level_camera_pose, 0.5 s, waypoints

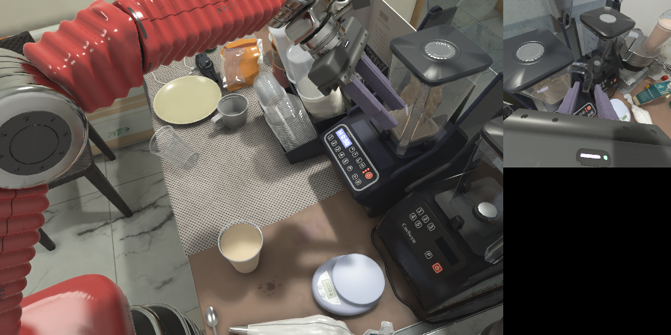R 208 468 445, 67 67 -30, -45 4 -89, 38. Camera 1545, -7 81 59, 100 8 0
R552617361567567470455504411038

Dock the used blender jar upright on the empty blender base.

R542607366567568469455504411038
